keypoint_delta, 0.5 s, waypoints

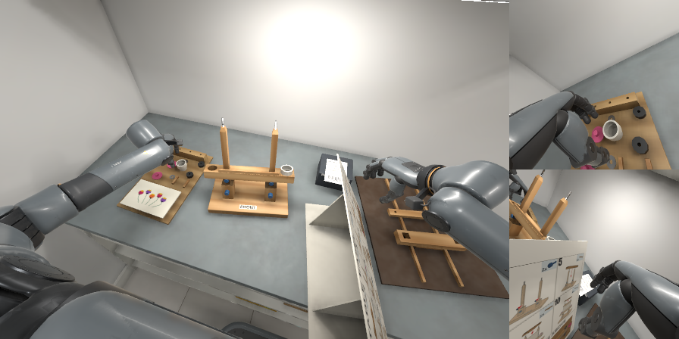R 330 469 349, -5 99 16, -21 -17 96, 56, tips 17 10 123, 27 82 124, 6 83 124, -16 83 121. L -312 593 580, 0 100 -1, 14 0 -99, 55, tips 17 -11 124, 27 -83 125, 6 -83 124, -13 -40 67. Base. Head 17 49. Camera 685, 0 75 66, 100 0 0

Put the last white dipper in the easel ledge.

R500500500499499504501501496t500500500i500500500m500501500r500500500 L516548512502501497500500505t500501500i500500500m500500500r500500500 B500500500 E500500
